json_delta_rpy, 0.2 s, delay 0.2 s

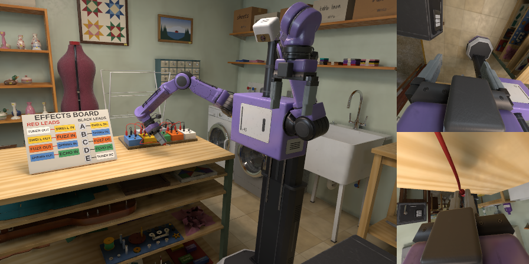R 346 -522 943, -43 50 -75, -76 -65 0, 13. L 384 394 1303, 0 0 -100, 0 -100 0, 94. Base. Camera 947 854 1413, -50 -82 -26, -86 51 3

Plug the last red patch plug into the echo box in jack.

{"right": {"position": {"x": -13.7, "y": -22.2, "z": 24.9}, "rotation": {"roll": -9.5, "pitch": -6.5, "yaw": -4.3}, "grip": 0.07}}
